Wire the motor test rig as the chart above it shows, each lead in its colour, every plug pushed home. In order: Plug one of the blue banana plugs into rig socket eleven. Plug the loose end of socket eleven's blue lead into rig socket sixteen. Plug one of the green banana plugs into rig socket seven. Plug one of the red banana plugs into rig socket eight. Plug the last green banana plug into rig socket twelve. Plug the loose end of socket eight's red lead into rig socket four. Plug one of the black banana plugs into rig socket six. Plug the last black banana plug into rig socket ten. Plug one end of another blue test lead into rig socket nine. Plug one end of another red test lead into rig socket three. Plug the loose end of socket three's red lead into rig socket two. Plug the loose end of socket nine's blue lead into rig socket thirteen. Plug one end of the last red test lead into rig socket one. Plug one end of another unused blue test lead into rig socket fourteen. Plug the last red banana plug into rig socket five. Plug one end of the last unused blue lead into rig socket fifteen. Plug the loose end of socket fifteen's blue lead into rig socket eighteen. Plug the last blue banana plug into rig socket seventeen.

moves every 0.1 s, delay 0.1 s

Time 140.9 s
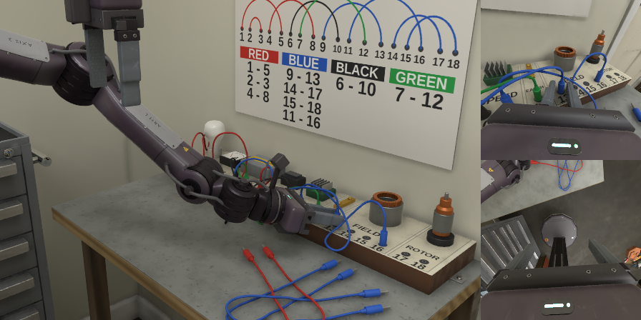C520 R462540406500600500553500415110e469456327 L549617480592529527529500404022e428547482

hold
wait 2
L495497499
L490495497
L483489495501500501500
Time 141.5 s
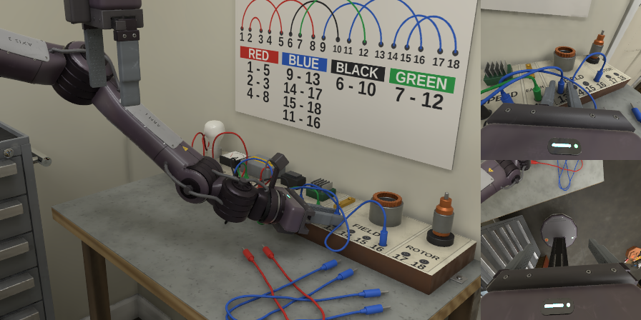C520 R462540406500600500553500415110e469456327 L548616480592529527529500404022e428546483

L478482493503500504503
L475471492508502510500
L475463492512504516505
L475464491516506521500e484469518
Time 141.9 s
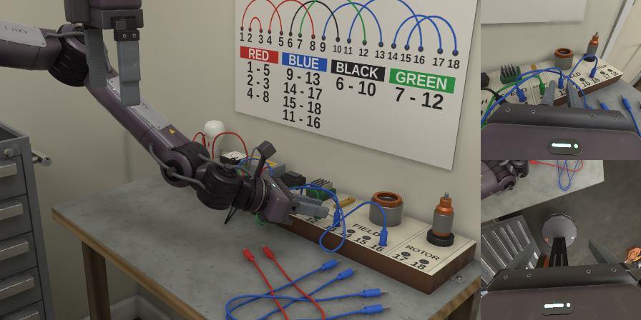C520 R461540406500600500553500415110e469456327 L540609477590534528527507404022e423537491

L475470490519508526500e489478511
L475478490520511530500
L476486491521514533500
L476493491520516534500
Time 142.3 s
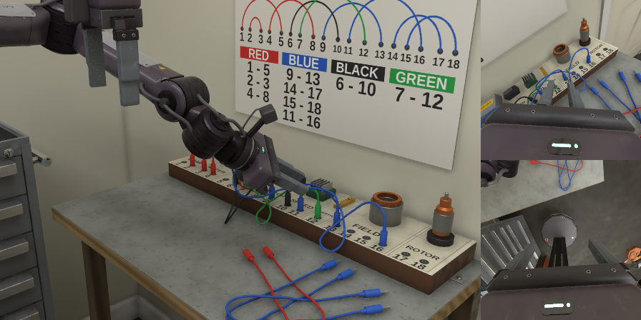C520 R461539406500600500553500415110e469456327 L529596473576557530507539408027e418525496

L475497491518518535500
L475501491516520536500
L476504491514521536500
L477510490511522536500e529483465
